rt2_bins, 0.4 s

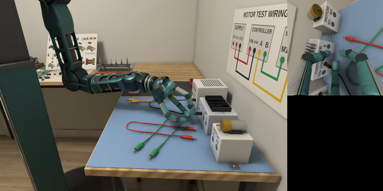R 273 -475 53, 18 -77 -62, -14 60 -79, 30, tips 0 -23 153, 20 12 153, -20 11 153. Base. Camera -211 -781 364, 63 68 -39, 72 -69 -3

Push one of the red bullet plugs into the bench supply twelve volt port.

0 124 120 108 128 128 128 204 128 128 128 128 128 128 128 128 128 128 128 128
